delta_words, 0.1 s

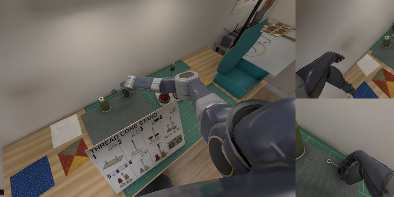R -150 705 546, 1 100 0, -50 0 86, 16, tips 15 28 124, 24 60 125, 6 58 124, -10 40 59, -21 40 54. L -508 366 157, 0 100 0, 39 0 -92, 96, tips 15 12 123, 21 -106 124, 4 -106 125, -13 -107 122, -28 -104 102. Base. Head -23 54. Camera 736, 0 81 58, 100 0 0

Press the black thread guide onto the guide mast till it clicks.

R up 2 close 15t501512497i499494498m500497498r500501498l500501498 L right 0 tipaway 0 B500500500 E501500
